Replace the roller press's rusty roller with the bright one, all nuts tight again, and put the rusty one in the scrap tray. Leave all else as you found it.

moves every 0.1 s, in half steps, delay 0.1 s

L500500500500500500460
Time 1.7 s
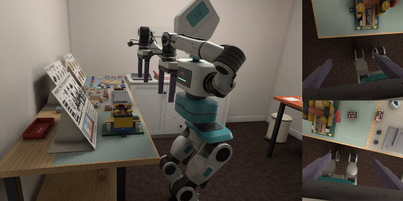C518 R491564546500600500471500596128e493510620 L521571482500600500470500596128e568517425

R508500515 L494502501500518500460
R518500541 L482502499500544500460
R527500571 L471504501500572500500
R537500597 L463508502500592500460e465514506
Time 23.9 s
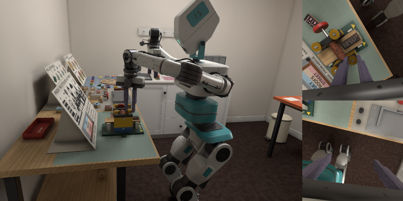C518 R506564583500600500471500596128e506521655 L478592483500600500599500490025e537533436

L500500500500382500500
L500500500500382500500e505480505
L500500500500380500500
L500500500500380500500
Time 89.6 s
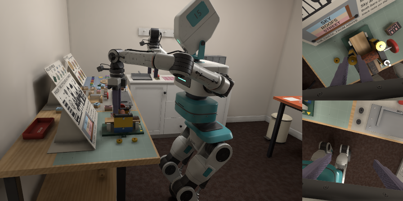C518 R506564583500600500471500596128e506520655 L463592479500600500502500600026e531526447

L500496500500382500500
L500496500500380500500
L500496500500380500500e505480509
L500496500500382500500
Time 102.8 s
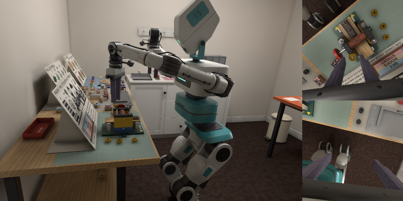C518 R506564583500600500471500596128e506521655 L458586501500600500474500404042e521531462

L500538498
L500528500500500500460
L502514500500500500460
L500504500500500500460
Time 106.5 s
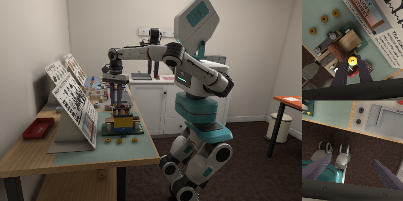C518 R506564583500600500471500596128e506521655 L458593501500600499402500520025e525518467

L502500500502382500500
L500500500500390500515
L500500500500432500500
L500500500500476500500
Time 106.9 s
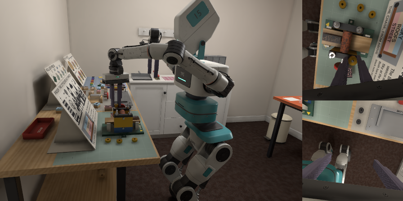C518 R506564583500600500471500596128e506521655 L458592501500600500426500433025e526516469

hold
hold
hold
L500500500500508500500
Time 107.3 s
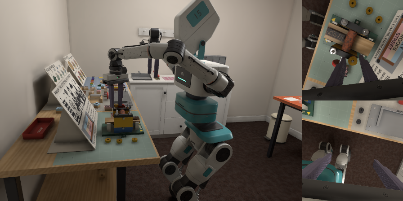C518 R506564583500600500471500596128e506521655 L458592501500600500429500430040e526516469

L500500500500550500500e498502498
L500500500500594500500
L500500500500614500500
L500500500500618500500e496516487
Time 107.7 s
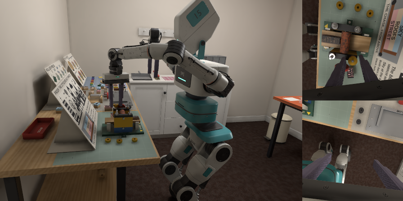C518 R506564583500600500471500596128e506520655 L458592501500600500404500470040e525518467

L500500500500618500500
L500498502500618500500e495516491
L500500500500618500500
L498500500500618500500e495516491
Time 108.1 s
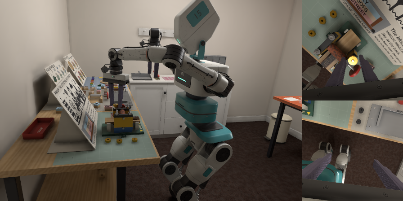C518 R506564583500600500471500596128e506521655 L458592501500600500412500547040e524521465

L500502498500618500500
L500500500500618500500e495514493
L500500500498618500500
L500500500498618500500e496512497
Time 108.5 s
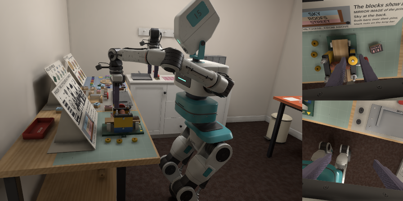C518 R506564583500600500471500596128e506521655 L458592501500600500482500598040e523525463

L500500500500618500500
L500500500500618500500
L500500500500618500500e497512495
L500502500500620500500
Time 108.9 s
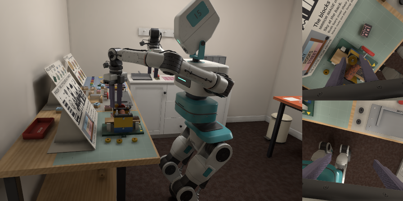C518 R506564583500600500471500596128e506521655 L458592501500600500565500576040e522528462

L500500500500618500500e498510498
L500500500500618500500
L500500500500618500500e498508498
L500500500500614500460
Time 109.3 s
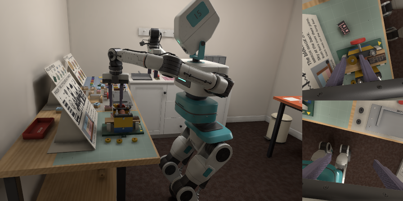C518 R506564583500600500471500596128e506521654 L458592501500600500600500496040e522531461

L500500500500592500500
L500500500500566500500
L500500500500536500500
hold
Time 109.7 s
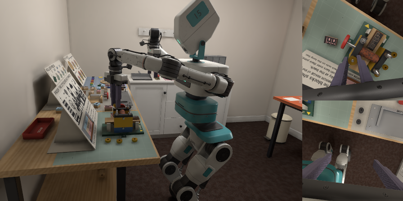C518 R506564583500600500471500596128e506521655 L458592501500600500572500430025e521533461

hold
hold
hold
L502500500500450500500e504488501
L502500500500400500500
